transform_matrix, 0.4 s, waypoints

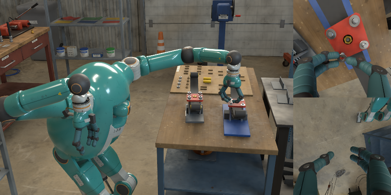R 267 -460 233, 0 0 -100, 0 100 0, 40, tips 0 -29 145, 12 28 146, -12 28 146. L 607 311 120, 0 1 -100, 97 -26 0, 14, tips 0 17 130, 12 -14 131, -12 -14 131. Base. Camera 917 -1311 886, -40 82 -41, 91 42 -4
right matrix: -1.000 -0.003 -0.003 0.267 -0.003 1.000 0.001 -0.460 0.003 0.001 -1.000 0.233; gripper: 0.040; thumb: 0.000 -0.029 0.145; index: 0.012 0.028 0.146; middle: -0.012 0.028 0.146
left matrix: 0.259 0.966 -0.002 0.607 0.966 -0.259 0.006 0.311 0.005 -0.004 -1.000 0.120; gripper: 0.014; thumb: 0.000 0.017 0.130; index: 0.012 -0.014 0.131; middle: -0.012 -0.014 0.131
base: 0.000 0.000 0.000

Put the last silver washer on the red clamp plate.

right matrix: -1.000 -0.002 0.003 0.267 -0.002 1.000 0.002 -0.460 -0.003 0.002 -1.000 0.232; gripper: 0.041; index: 0.012 0.029 0.147; middle: -0.012 0.027 0.146
left matrix: 0.258 0.966 -0.001 0.608 0.966 -0.258 0.005 0.311 0.004 -0.002 -1.000 0.120; gripper: 0.000; thumb: 0.000 0.012 0.127; index: 0.012 -0.010 0.129; middle: -0.012 -0.011 0.129
base: 0.000 -0.001 -0.001
